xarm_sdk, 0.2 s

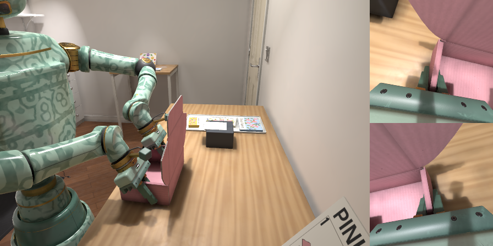R 551 -87 21, 53 5 -85, 9 -100 0, 10. L 525 120 20, 52 3 -85, 9 -100 2, 13. Base. Camera 790 -547 474, -26 88 -40, 96 28 -3
right.set_servo_cartesian([551.3, -86.8, 21.3, -180.0, -32.2, 5.2])
right.set_gripper_position(74)
left.set_servo_cartesian([524.7, 120.1, 19.7, 178.9, -31.5, 5.7])
left.set_gripper_position(100)
base.move(0.0, 0.0, 0.0)

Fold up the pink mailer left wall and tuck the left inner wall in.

right.set_servo_cartesian([550.1, -86.1, 12.8, -179.7, -33.2, 5.4])
right.set_gripper_position(67)
left.set_servo_cartesian([528.3, 121.3, 6.2, 179.3, -33.4, 5.5])
left.set_gripper_position(190)
base.move(0.0, -0.1, 0.0)
